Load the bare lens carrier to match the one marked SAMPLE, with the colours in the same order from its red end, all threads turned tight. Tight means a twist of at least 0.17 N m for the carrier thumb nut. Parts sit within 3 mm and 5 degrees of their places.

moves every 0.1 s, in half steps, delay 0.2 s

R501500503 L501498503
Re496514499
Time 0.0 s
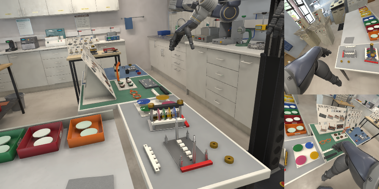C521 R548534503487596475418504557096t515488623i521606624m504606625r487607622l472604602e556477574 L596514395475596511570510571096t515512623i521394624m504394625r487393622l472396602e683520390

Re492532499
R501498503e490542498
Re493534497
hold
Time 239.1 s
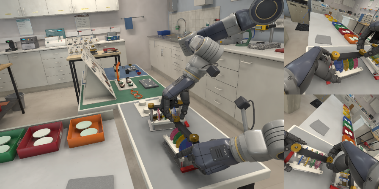C521 R523576396500600500402500482021t515527625i524563625m506563625r490542556l478542551e555526480 L531593369479564574596501526061t516504625i516402626m506455563r489457556l478458551e643571323

R502500501498424499500t500501500m500501500r500500501l500499501e499422525
R502500501499430497500i500501500r500498503l500500503
R499498502500436500500m500501500r500499506l501498505
R497498501500440500500i500501500l500499503
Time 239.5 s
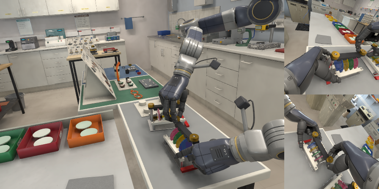C521 R524577396500600500435500424023t514527624i524565625m506565625r490542556l478542551e558511492 L531593369479564574596501527061t516504625i516402626m506455563r489457556l478458551e644571323

R498498499498440499500i499501500m501501500r500500503
R501498498498432499500r500500502l500500502e503572486
R504498500500420500500r500500502
R504500500500410500500
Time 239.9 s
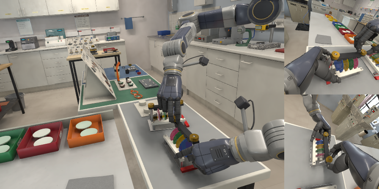C521 R523577397500600500477500403024t514527624i524566625m506566625r491541562l478540556e557507491 L531593369479564574596501527061t516504625i516402626m506455563r489457556l478458551e644571323

R503500499499402502500r500500502
R503500499500398500500l500499501e451498420
R503500499500398500500
R503498499502398501500t501500500e452474401
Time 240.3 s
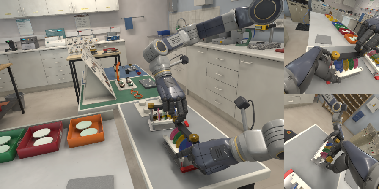C521 R523577397500600500543500410024t514527624i523566625m507567625r491540564l478540558e553518481 L531593369479564574596501527061t516504625i516402626m506455563r489457556l478458551e644571323

R504498501501396503500e458464401
R502498501501412503500l501500500
R502498501502454501500
Rt499501500
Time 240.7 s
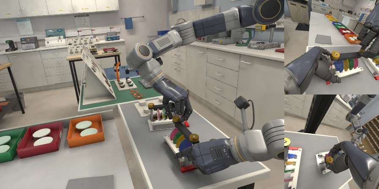C521 R524576397500600499594499467025t516526624i523566625m507567625r491540565l478539558e543513461 L531593369479564574596501527061t516504625i516402626m506455563r489457556l478458551e644571323

Rt499502500
Rt499502500
R500500500t500501500i500496500m500496500r499500501l500500501
R500500500
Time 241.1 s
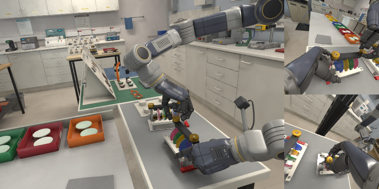C521 R524576397501600499599499486026t515526625i523566625m507567625r491540565l479539558e541512456 L531593369479564574596501527061t516504625i516402626m506455563r489457556l478458551e644571323

R500500500i500496500m500496500
Rt500503499i500501500m499500500
R502500501500516500500t501509498i500498499m500498499r500500499l500500499
R502500501500558500500t501510498i500497499m500497499r500500497l501500497e511508549
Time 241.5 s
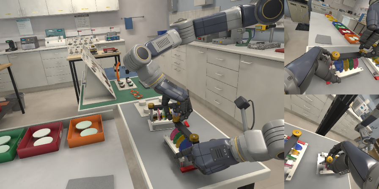C521 R523576397500600500599499486022t515526625i523563625m507563625r490540566l479539559e541512455 L531593369479564574596501527061t516504625i516402626m506455563r489457556l478458551e644571323

R502498501500590500500t501507499m500498499
R501498503500600500500t502507498i499496499m500498499r500500497e537516595
R501498503500604500500t503509498m500497499r500500497l501500498
R502498501500604500500t503510498i499495499m500496499l500500498e548504589
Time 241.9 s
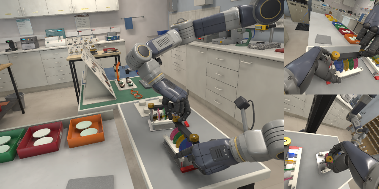C521 R523577396500600500581500442019t514529624i524563625m506562624r490540563l479539557e546515471 L531593369479564574596501527061t516504625i517402626m506455563r489457556l478458551e644571323

R502498501498600499500t503511497i499494498m500495498r500500497l500500498 Lt500465500
R502498501498592499500t503513497i499493498r500501497l500500498e539484562
R503498499500584500500t503513496i499492498m499495498l500501498e522452545
R503498499499576502500t503514496i499491498m499494498r500501497l500501498
